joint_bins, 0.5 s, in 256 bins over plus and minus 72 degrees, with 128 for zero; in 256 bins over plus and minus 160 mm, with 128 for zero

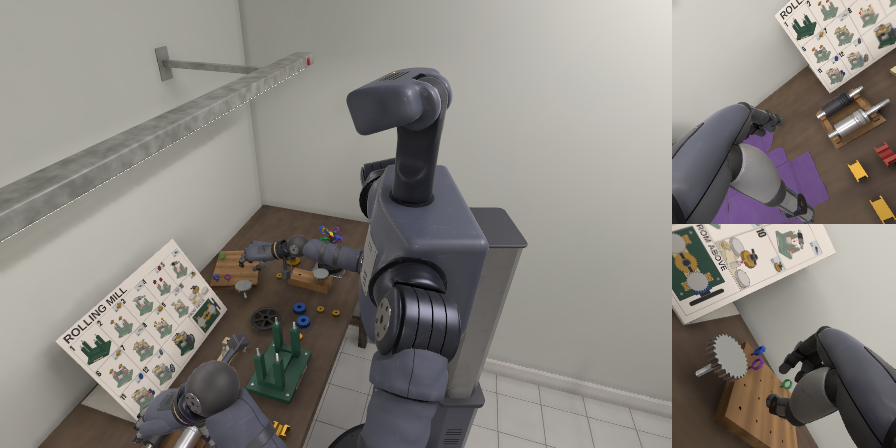R joints -13 11 23 101 29 -27 -38, 486 -447 98, 45 -34 -83, 89 12 43, 16, tips 15 25 125, 15 69 126, 6 43 74, -10 41 66, -21 40 60. L joints 16 42 -10 131 43 -91 19, 455 240 289, 0 0 -100, -95 30 0, 96, tips 15 12 123, 21 -106 124, 4 -106 125, -13 -107 122, -28 -104 102. Torso joints 843. Base. Camera 190 622 981, -1 -84 -55, -100 0 1

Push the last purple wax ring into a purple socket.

148 139 117 106 131 121 129 42 128 128 128 128 128 128 128 128 128 128 128 128 128 128 128 128 128 128 128 128 128 128 255 128 128 128 128 128 128 128 128 128 128 128 128 128 128 128 128 128 128 128
